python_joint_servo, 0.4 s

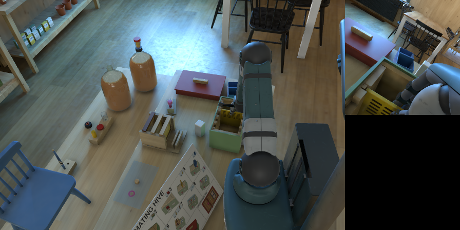R joints 89 53 113 -28 22, 97 -548 923, 23 -10 -97, -28 -96 4, 2, tips 15 38 125, 22 55 126, 4 56 125. Torso joints 796. Base. Camera 206 508 2065, 12 -66 -74, -99 -9 -8
arm.servo_j([1.552, 0.930, 1.975, -0.482, 0.380])
arm.gripper.move(0.002)
arm.move_thumb(0.015, 0.038, 0.125)
arm.move_index(0.022, 0.055, 0.126)
arm.move_middle(0.004, 0.056, 0.125)
torso.move(0.796)
base.move(0.000, 0.000, 0.000)

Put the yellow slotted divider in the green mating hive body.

arm.gripper.move(0.016)
arm.move_thumb(0.015, 0.031, 0.125)
arm.move_index(0.021, 0.063, 0.126)
arm.move_middle(0.004, 0.063, 0.125)
